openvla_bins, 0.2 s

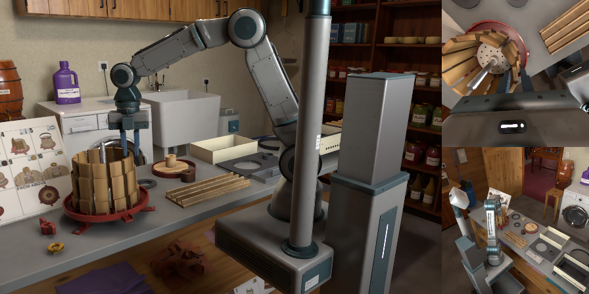R -266 13 1054, -1 96 29, 99 -4 17, 22. Base. Camera 1265, 1 -96 -28

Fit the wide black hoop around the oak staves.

137 105 134 126 139 131 52 128 128 128
